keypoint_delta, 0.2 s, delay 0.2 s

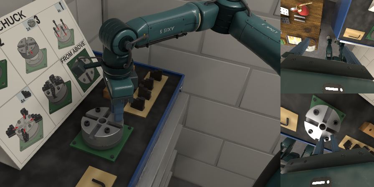R -31 474 511, 0 100 0, -29 0 96, 22. L -169 266 88, 0 100 0, 38 0 92, 110. Base. Camera 552, 4 63 78, 100 -6 0

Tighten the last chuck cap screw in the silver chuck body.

R500500500494500521507500479 L500500500
